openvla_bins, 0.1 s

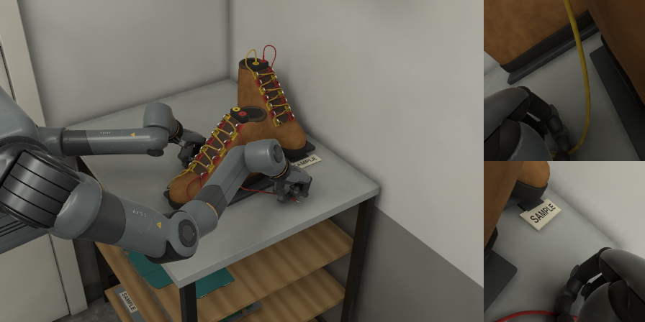R 127 101 1497, -1 81 58, 82 -33 47, 0, tips 18 37 108, 24 51 109, 6 44 68, -13 40 59. L -136 11 1621, 0 82 57, -65 44 -63, 0, tips 17 -38 107, 24 -49 108, 6 -44 69, -13 -40 60. Base. Camera 951, 0 -81 -58

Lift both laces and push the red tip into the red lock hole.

129 126 126 128 128 128 0 128 128 128 128 128 128 128 128 127 128 128 128 128 125 126 128 128 128 0 128 128 128 128 128 128 128 128 128 128 128 128 128 128 128
